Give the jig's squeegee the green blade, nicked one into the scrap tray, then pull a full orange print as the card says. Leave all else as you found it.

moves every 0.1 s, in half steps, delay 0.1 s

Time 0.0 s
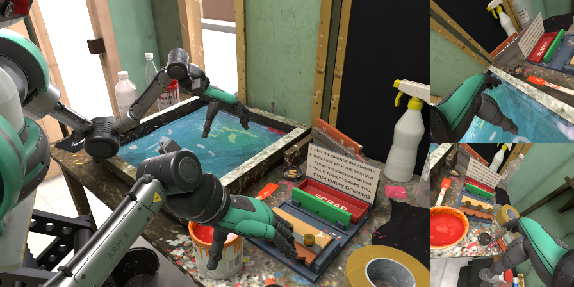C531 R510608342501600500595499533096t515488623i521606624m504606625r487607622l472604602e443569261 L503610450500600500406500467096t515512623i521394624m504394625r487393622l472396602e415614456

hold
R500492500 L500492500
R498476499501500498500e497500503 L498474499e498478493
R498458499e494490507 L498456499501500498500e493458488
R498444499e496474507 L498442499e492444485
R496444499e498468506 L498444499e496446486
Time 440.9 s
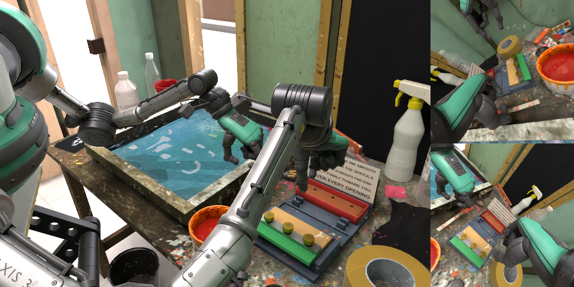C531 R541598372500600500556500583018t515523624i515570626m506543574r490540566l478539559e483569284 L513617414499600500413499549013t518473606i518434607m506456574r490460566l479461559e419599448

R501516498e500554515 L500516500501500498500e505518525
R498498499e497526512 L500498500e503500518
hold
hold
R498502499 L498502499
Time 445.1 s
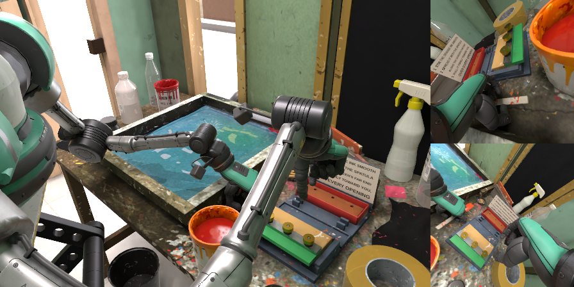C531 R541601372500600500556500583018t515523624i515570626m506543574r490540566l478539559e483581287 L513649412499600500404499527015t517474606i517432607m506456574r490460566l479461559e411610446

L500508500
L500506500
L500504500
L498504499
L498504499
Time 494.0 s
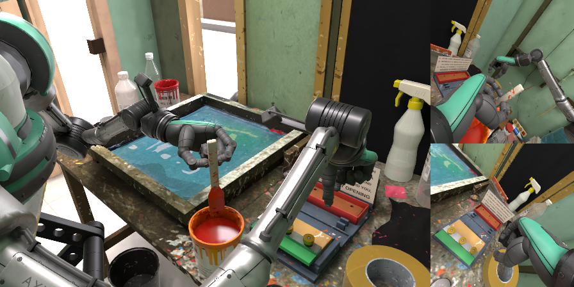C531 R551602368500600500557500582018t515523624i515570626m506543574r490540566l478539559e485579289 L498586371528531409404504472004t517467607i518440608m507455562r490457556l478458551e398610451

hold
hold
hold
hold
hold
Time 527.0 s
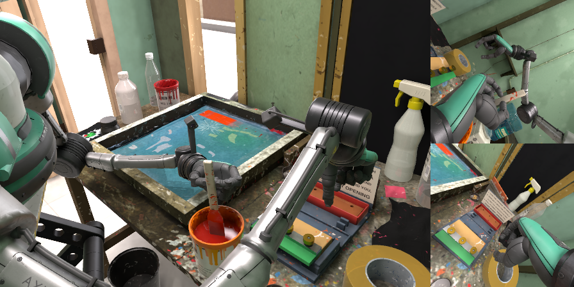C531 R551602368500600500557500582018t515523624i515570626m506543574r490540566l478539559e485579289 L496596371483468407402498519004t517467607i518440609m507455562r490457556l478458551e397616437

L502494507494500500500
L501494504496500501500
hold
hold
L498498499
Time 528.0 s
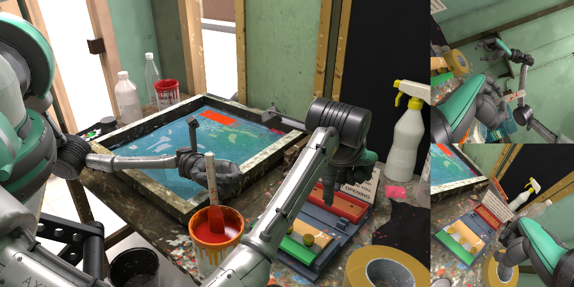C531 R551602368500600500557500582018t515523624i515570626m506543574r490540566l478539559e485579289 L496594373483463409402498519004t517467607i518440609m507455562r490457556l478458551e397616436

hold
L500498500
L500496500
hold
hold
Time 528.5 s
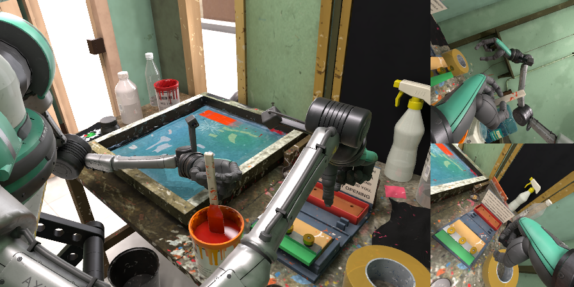C531 R551602368500600500557500582018t515523624i515570626m506543574r490540566l478539559e485579289 L496594373483463409402498519004t517467607i518440609m507455562r490457556l478458551e397616436

L500498500
hold
L500496500
hold
hold
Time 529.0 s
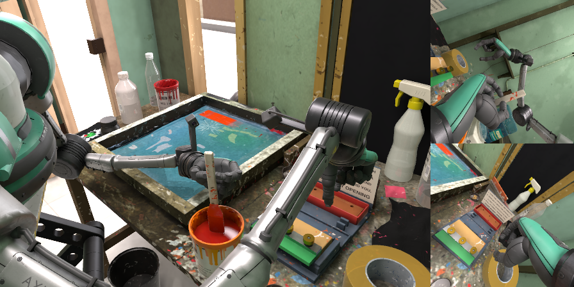C531 R551602368500600500557500582018t515523624i515570626m506543574r490540566l478539559e485579289 L496593373483463409402498519004t517467607i518440609m507455562r490457556l478458551e397616436

hold
L500498500
L500492500
L500488500
L498482499
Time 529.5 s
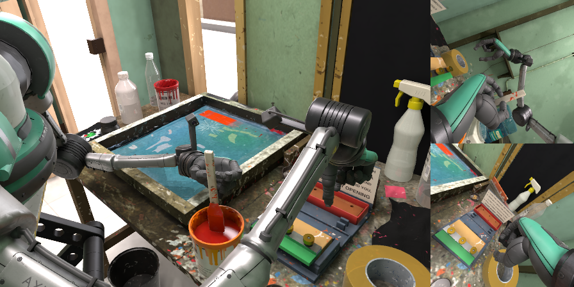C531 R551602368500600500557500582018t515523624i515570626m506543574r490540566l478539559e485579289 L496593373483463409402498519004t517467607i518440609m507455562r490457556l478458551e397616437

L498476499
L500472500e506494516
L500472500
L500478500
L500484500
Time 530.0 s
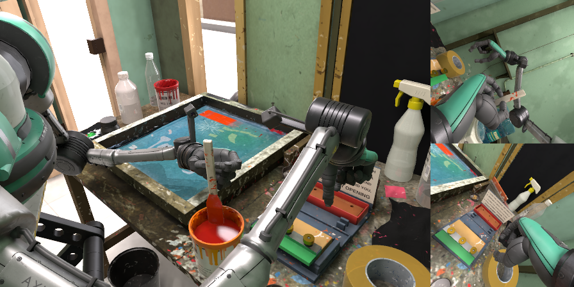C531 R551601368500600500557500582018t515523624i515570626m506543574r490540566l478539559e485579289 L496587373483463409402498519004t517467607i518440609m507455562r490457556l478458551e398615439

hold
L500496500
hold
hold
hold
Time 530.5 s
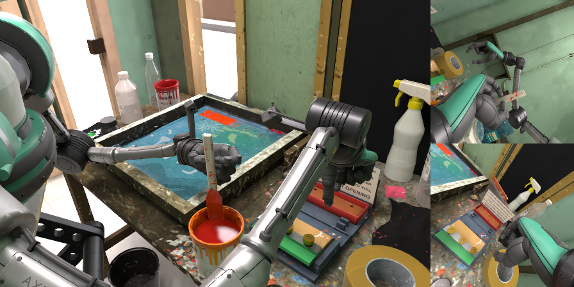C531 R551602368500600500557500582018t515523624i515570626m506543574r490540566l478539559e485579289 L496584373483463409402498519004t517467607i518440609m507455562r490457556l478458551e399615440

hold
L499496498502500499500
L499490498506500500500
L501482498511500499500
L505478504513498500500
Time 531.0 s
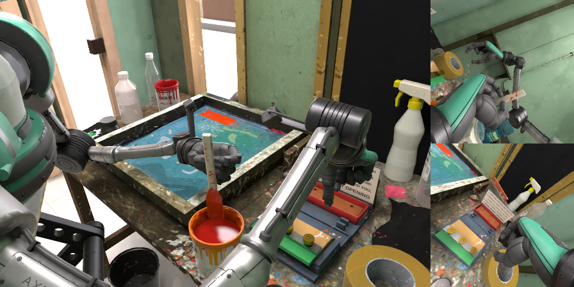C531 R551602368500600500557500582018t515523624i515570626m506543574r490540566l478539559e485579289 L496584372483465408402498519004t517467607i518440609m507455562r490457556l478458551e399614441

L515478521516492501500
L525480541518486501500
L535484565520480502500
L545490580520476504500
L551496590518472503500t502488494i503512492
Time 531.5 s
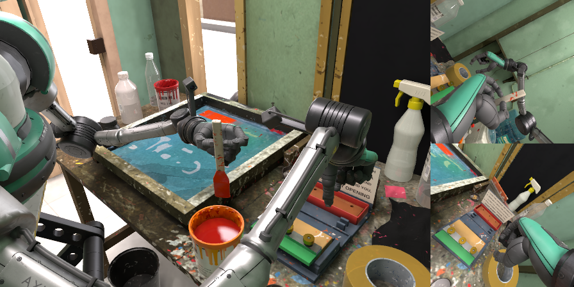C531 R551602368500600500557500582018t515523624i515570626m506543574r490540566l478539559e485579289 L501579380492479402401495509004t517467607i518440609m507455562r490457556l478458551e402609452

L551500594518472503500
L549504596518472503500
L549506596517472505500e501464546
L549508596516472503500e500466542
L549510596516470503500e502470534
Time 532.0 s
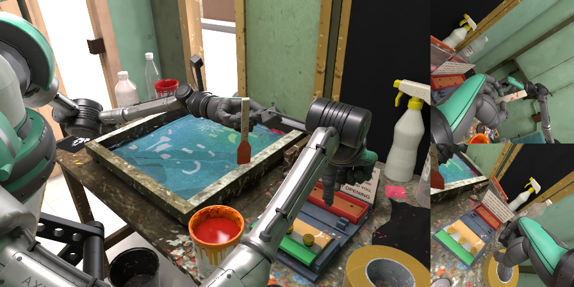C531 R551602368500600500557500582018t515523624i515570626m506543574r490540566l478539559e485579289 L515580405517496402402492483004t518467607i520441608m507455562r490457556l478458551e402601465

L547514595516470503500e501474525
L545516595516472503500e504478522
L543520594515472500500e506480516
L543524594515472500500e509484513
L543526594515472500500
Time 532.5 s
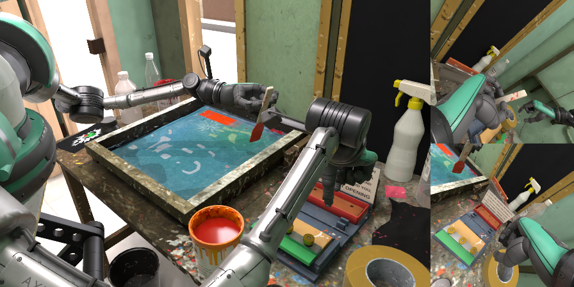C531 R551602368500600500557500582018t515523624i515570626m506543574r490540566l478539559e485579289 L528585430541509409409494458004t518467607i520441608m507455562r490457556l478458551e403594472

L541528594515472500500
L540530591515474500500
L540532591513474500500
L539536593513474500500
L538538590513474500500
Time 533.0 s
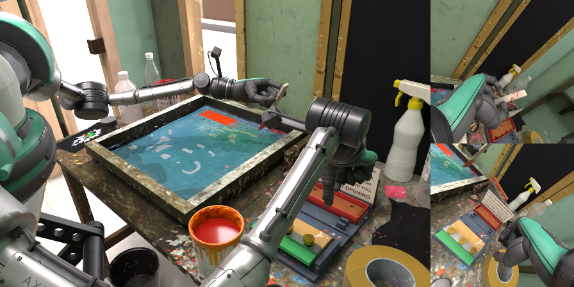C531 R551602368500600500557500582018t515523624i515570626m506543574r490540566l478539559e485579289 L540592455561520424422501438004t518467607i520441608m507455562r490457556l478458551e407592472

L533540585513474500500
L530542574511478499500
L523540557508482500500
L518536539504488499500
L508528521t502487493i500512493
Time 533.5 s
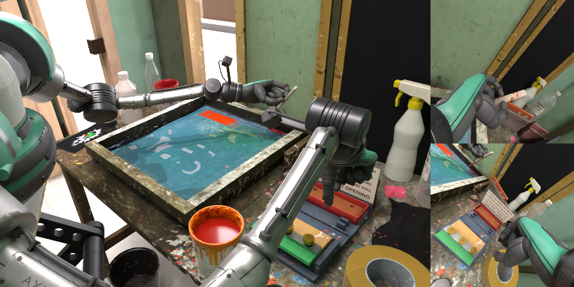C531 R551602368500600500557500582018t515523624i515570626m506543574r490540566l478539559e485579289 L548603477575527439436508424004t518467607i520441608m507455562r490457556l478458551e414593469

L504520507502496501500
L499510502
hold
hold
hold
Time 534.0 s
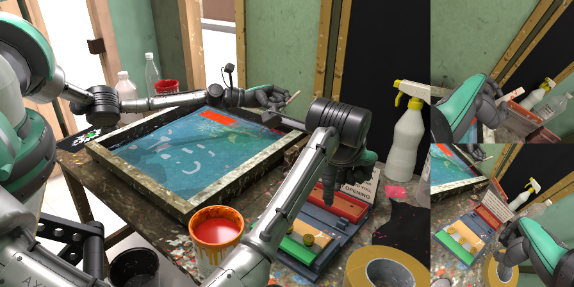C531 R551601368500600500557500582018t515523624i515570626m506543574r490540566l478539559e485579289 L550608480577528443438509422004t519467607i518441608m507455562r490457556l478458551e416594467

hold
hold
hold
hold
hold
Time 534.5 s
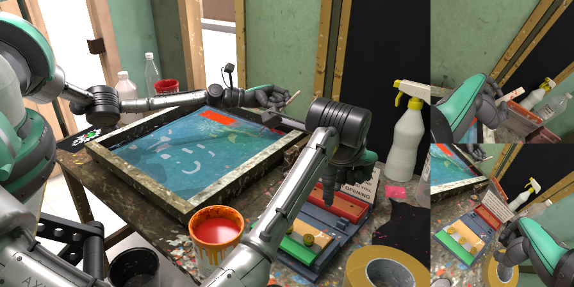C531 R551602368500600500557500582018t515523624i515570626m506543574r490540566l478539559e485579289 L550608480577528443438509422004t519467607i518441608m507455562r490457556l478458551e416594467

L502510501
L506520500498500499500
L506530500
L506530500499500498500
L504524499
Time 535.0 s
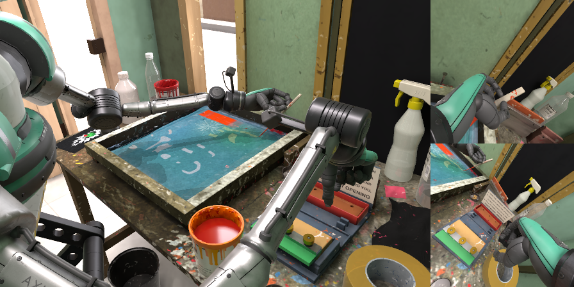C531 R551602368500600500557500582018t515523624i515570626m506543574r490540566l478539559e485579289 L550611480577527442438509422004t519467607i518441608m507455562r490457556l478458551e418596464

L500516500
L491506510
L480502519
L473498527
L468498530
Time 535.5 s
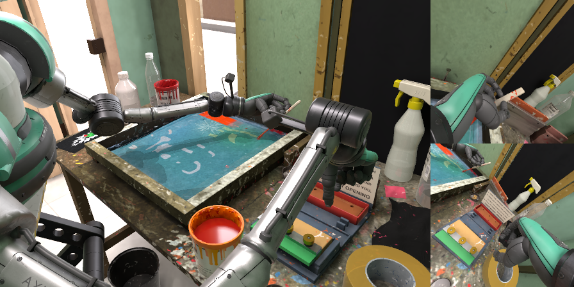C531 R551602368500600500557500582018t515523624i515570626m506543574r490540566l478539559e485579289 L549615482577526442439509422004t519467607i518441608m507455562r490457556l478458551e419598461

L462498537
L459498540
L459498540
L458498542
L457500539
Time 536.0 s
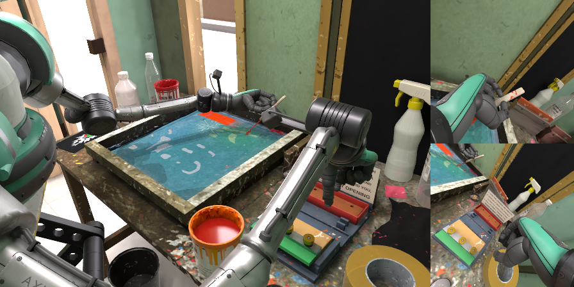C531 R551602368500600500557500582018t515523624i515570626m506543574r490540566l478539559e485579289 L540615491577526442439509422004t519467607i518441608m507455562r490457556l478458551e412599464

L459500540e475496515
L462498537
L464498535
L471498529499502498500
L477500520
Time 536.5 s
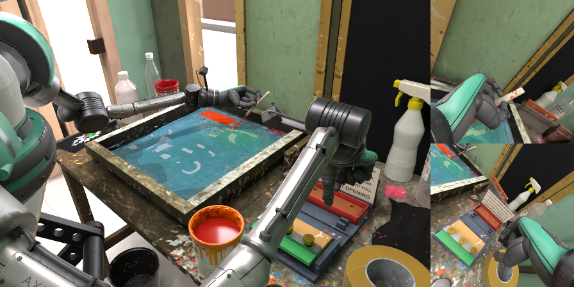C531 R551602368500600500557500582018t515523624i515570626m506543574r490540566l478539559e485579289 L529615501577526442439509422004t519467607i518441608m507455562r490457556l478458551e405599467

L495500503
L514500487
L529498473t500487492i502511494
L535500467
L539500461
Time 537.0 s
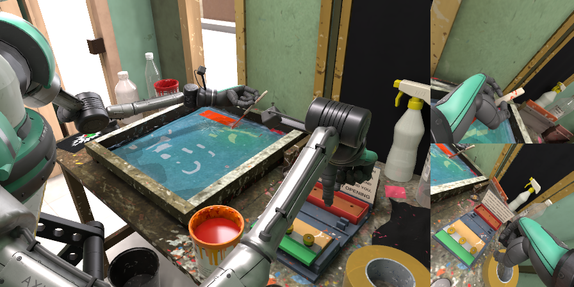C531 R551601368500600500557500582018t515523624i515570626m506543574r490540566l478539559e485579289 L529615501577525441438509422004t519467607i518441608m507455562r490457556l478458551e406599466

L539500459
L542500456
L544498457
L542500456
L542500458
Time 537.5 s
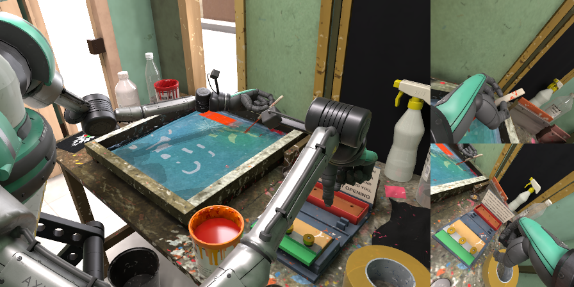C531 R551601368500600500557500582018t515523624i515570626m506543574r490540566l478539559e485579289 L540615490577525441438509422004t519467607i518440608m507455562r490457556l478458551e413599463

L539500461
L535498467e526496491
L529498471e521496492
L521500479498500499500e517498492
L504500495e503500497
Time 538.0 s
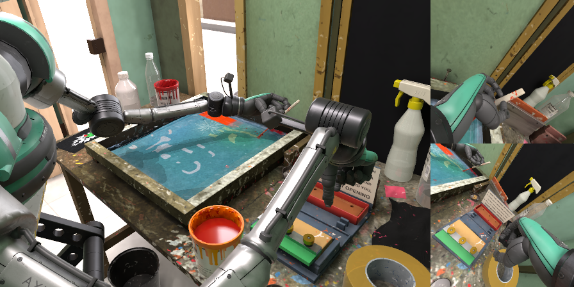C531 R551602368500600500557500582018t515523624i515570626m506543574r490540566l478539559e485579289 L550615481577525441438509422004t518467607i518440608m507455562r490457556l478458551e420599460

L486500513e488502505
L471498527e478502510
L465498533501500498500e473504513
L461498539e471504512
L459500540e471504512
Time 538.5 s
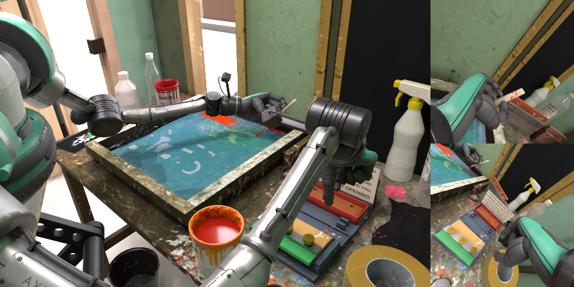C531 R551601368500600500557500582018t515523624i515570626m506543574r490540566l478539559e485579289 L546615484577524441438509422004t519467607i518440608m507455562r490457556l478458551e417599461

L456498543
L456500543
L456498543
L459498540
L461498539498500499500
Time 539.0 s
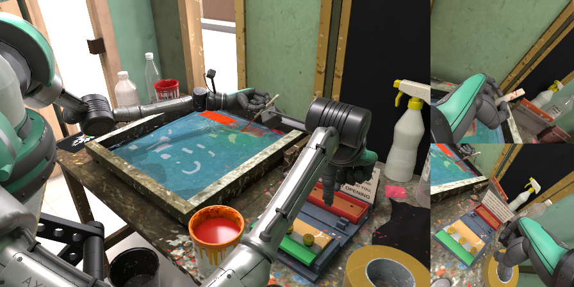C531 R551601368500600500557500582018t515523624i515570626m506543574r490540566l478539559e485579289 L535615495577524441438509422004t519467607i518440608m507455562r490457556l478458551e410600464

L463500535
L468500530
L477498522
L486500513
hold
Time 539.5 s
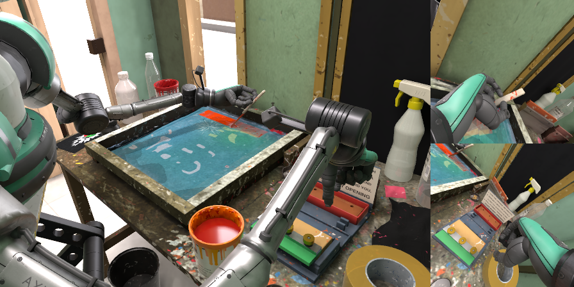C531 R551601368500600500557500582018t515523624i515570626m506543574r490540566l478539559e485579289 L527615503577523441438509422004t519467607i518440608m507455562r490457556l478458551e405599466

Lt499487493
hold
hold
hold
hold
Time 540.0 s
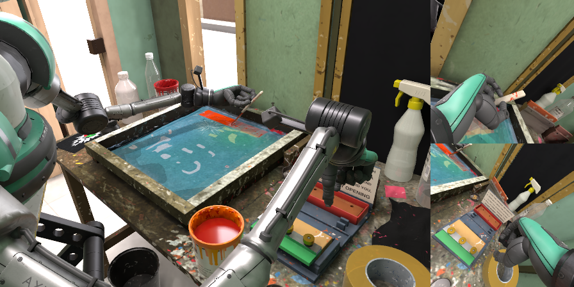C531 R551602368500600500557500582018t515523624i515570626m506543574r490540566l478539559e485579289 L526615504577523441438509422004t517467607i518440608m507455562r490457556l478458551e404599466

hold
hold
L513498491
L528498481
L539500468
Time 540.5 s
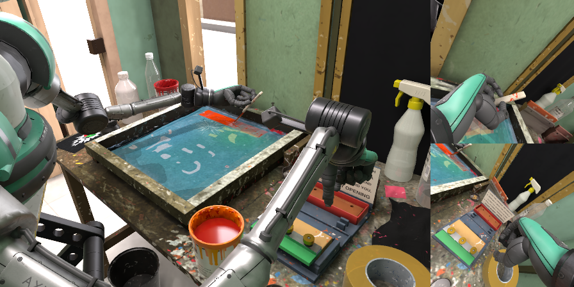C531 R551601368500600500557500582018t515523624i515570626m506543574r490540566l478539559e485579289 L527615503577523441438509422004t516466607i518440609m507455562r490457556l478458551e405599466

L541502460
L545500455
L548498452
L550498450501500498500e531498486
L550500450
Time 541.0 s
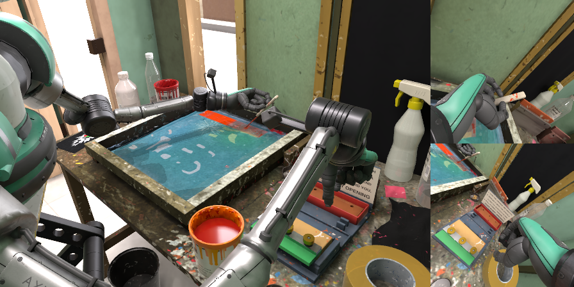C531 R551601368500600500557500582018t515523624i515570626m506543574r490540566l478539559e485579289 L538615493577523441438509422004t516466607i518440609m507455562r490457556l478458551e412600463

L548502452
L542500456
L536500463
L527498473
L506500493
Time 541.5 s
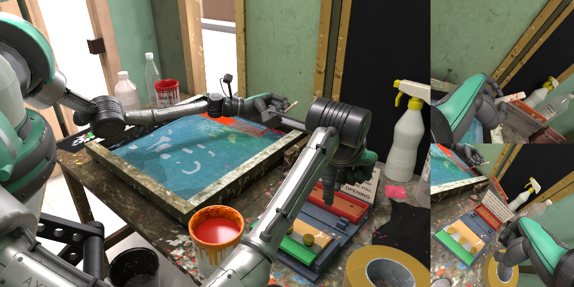C531 R551602368500600500557500582018t515523624i515570626m506543574r490540566l478539559e485579289 L550615481577523441438509422004t516466607i518440609m507455562r490457556l478458551e421599458

L486500513498500499500
L471500529
L465498533
L461498539
L459498540t503487493
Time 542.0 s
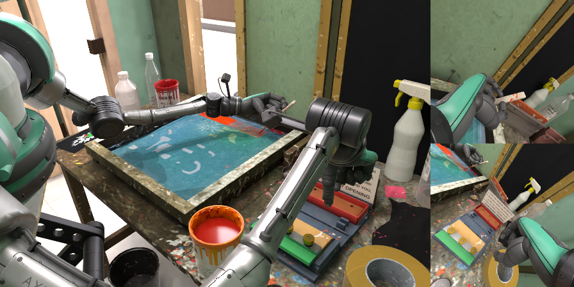C531 R551601368500600500557500582018t515523624i515570626m506543574r490540566l478539559e485579289 L547615485578522441438509422004t516466607i518440609m507455562r490457556l478458551e418600459

L455498545
L456500543
L456498543
L456498541
L459500540e475496515
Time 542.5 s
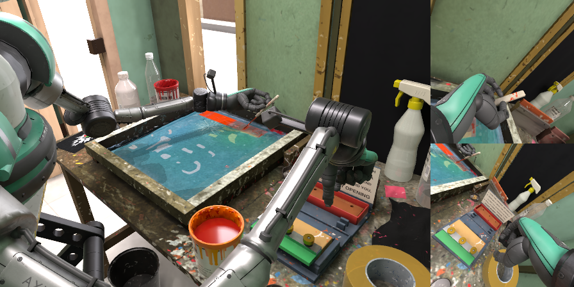C531 R551602368500600500557500582018t515523624i515570626m506543574r490540566l478539559e485579289 L536615496578522441438509422004t517467607i518440609m507455562r490457556l478458551e411600463

L464498535e480494513
L470498531e485496510
L477500520e490498505
L494500505e498500501
L514498487e507500496
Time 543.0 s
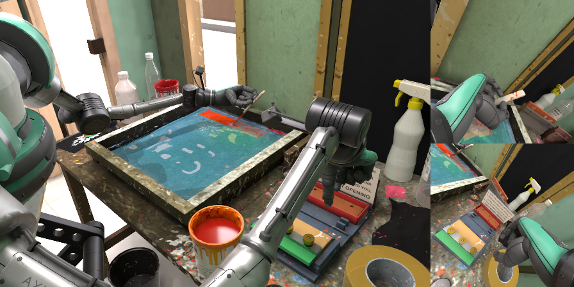C531 R551602368500600500557500582018t515523624i515570626m506543574r490540566l478539559e485579289 L527615504578522441438509422004t517467607i518440609m507455562r490457556l478458551e406599466

L527500471499500498500e515502492
L533500466e518504489
L539500461
L542498458
L544498457
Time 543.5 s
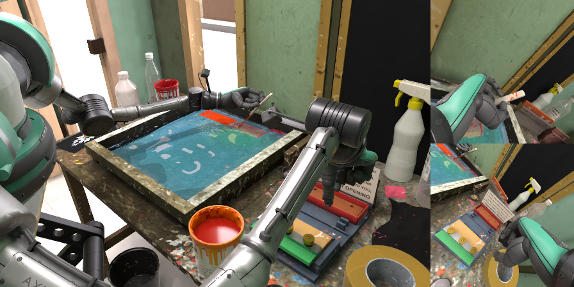C531 R551602368500600500557500582018t515523624i515570626m506543574r490540566l478539559e485579289 L534615498578521441438509422004t517467607i518440609m507455562r490457556l478458551e410600464

L544500457
L544500457
L542500458
L539500459
L534500464
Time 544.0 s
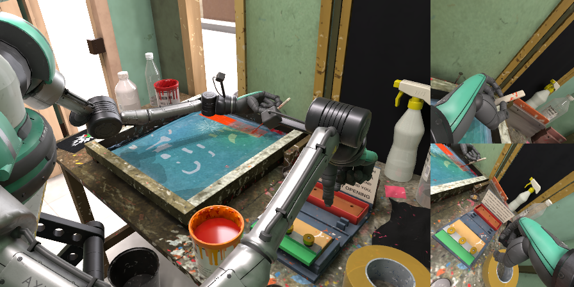C531 R551602368500600500557500582018t515523624i515570626m506543574r490540566l478539559e485579289 L545615486578521441438509422004t517467607i518440609m507455562r490457556l478458551e418600459

L530500469
L523500478
L506498495
L485498514
L469500528
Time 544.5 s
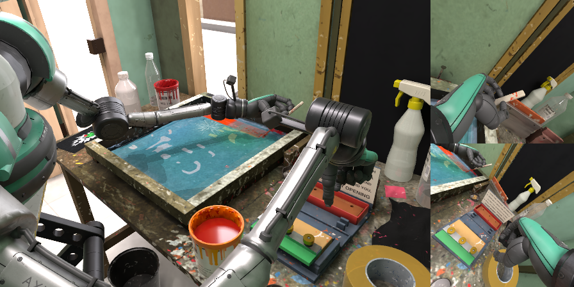C531 R551602368500600500557500582018t515523624i515570626m506543574r490540566l478539559e485579289 L552615480578521441438509422004t517467607i518440609m507455562r490457556l478458551e423599456

L463500535
L460498538499500498500
L458498542
L456498543
L455498545e470496523
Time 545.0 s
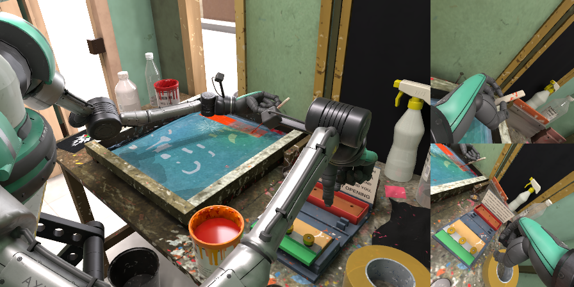C531 R551602368500600500557500582018t515523624i515570626m506543574r490540566l478539559e485579289 L542615489578520441438509422004t518467607i518440609m507455562r490457556l478458551e416601460

L455500545
L456498543
L460500538
L463498535
L468498530
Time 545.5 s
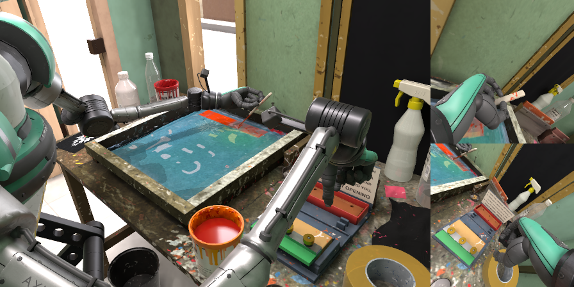C531 R551602368500600500557500582018t515523624i515570626m506543574r490540566l478539559e485579289 L531615500578520441438509422004t518467607i518440609m507455562r490457556l478458551e409600464

L476498524
L486500513
L494500505
hold
hold
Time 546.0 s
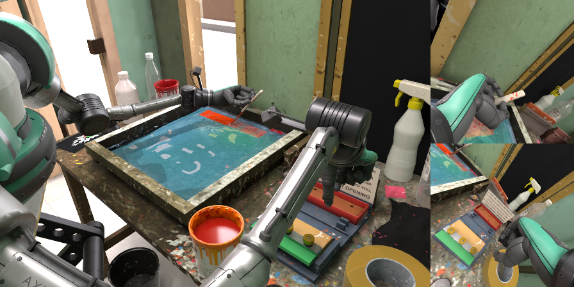C531 R551602368500600500557500582018t515523624i515570626m506543574r490540566l478539559e485579289 L526615505578520441438509422004t518467607i518440609m507455562r490457556l478458551e406600465

hold
hold
hold
L500496500
L501494498501502502500
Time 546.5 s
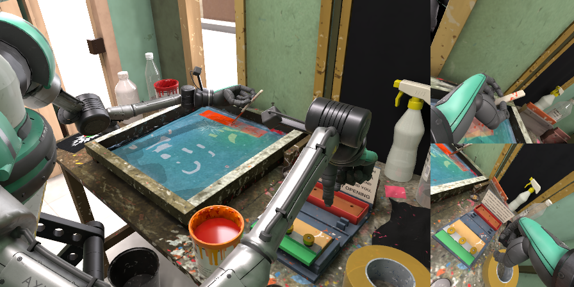C531 R551601368500600500557500582018t515523624i515570626m506543574r490540566l478539559e485579289 L526615505578520441438509422004t518467607i518440609m507455562r490457556l478458551e406600465

L502498494507502511500
L505504489513500519500
L508516481521500527500
L511528478526502533500
L513534477529502536500
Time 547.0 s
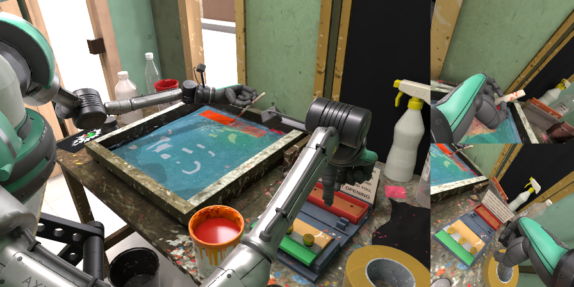C531 R551601368500600500557500582018t515523624i515570626m506543574r490540566l478539559e485579289 L527616503574535443437509423004t518467607i518440609m507455562r490457556l478458551e403596470

L513536477528502538500
L511536476530502538500
L511538476530502538500
L513538477528502538500
L513538477527500535500
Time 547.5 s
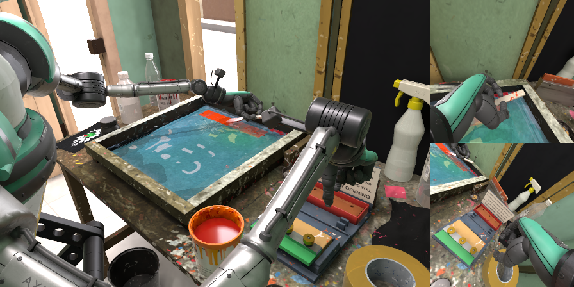C531 R551601368500600500557500582018t515523624i515570626m506543574r490540566l478539559e485579289 L529627497556570455432507427004t518467607i518440609m507455562r490457556l478458551e405586478

L511534483523500528500
L508532488519500520500
L504532495511500512500
L501528496
L499522498
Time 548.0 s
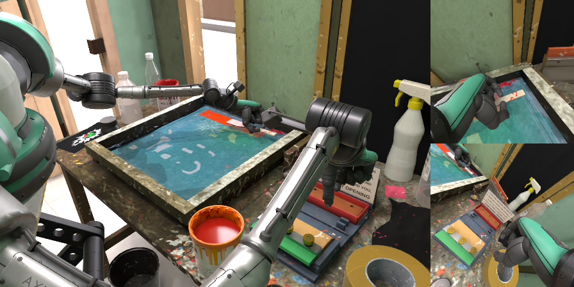C531 R551602368500600500557500582018t515523624i515570626m506543574r490540566l478539559e485579289 L531637494538587469431504428004t518467607i518440609m507455562r490457556l478458551e413586475

L499514498
L500506500499500502500
hold
hold
hold
